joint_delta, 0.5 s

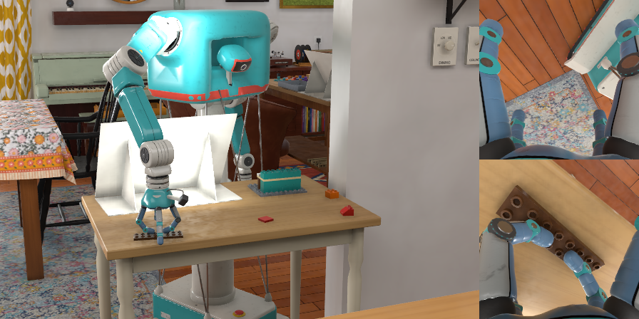R joints 47 70 -95 56 -66 45 -63, 388 -617 752, -1 0 -100, -64 -77 1, 20, tips 0 -17 111, 96 0 109, 0 17 111, -95 0 110. L joints -38 7 1 46 65 -13 96, -131 349 475, 7 -3 -100, 97 -22 8, 126, tips 0 73 123, 73 0 123, 0 -73 123, -73 0 123. Torso joints 514. Base. Camera 1623 -1724 1339, -64 74 -23, 76 65 0

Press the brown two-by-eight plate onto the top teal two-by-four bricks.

R490482506473507499485495t500504500i499500501m500495500r498500498 L498498503504489499507500 B500500500
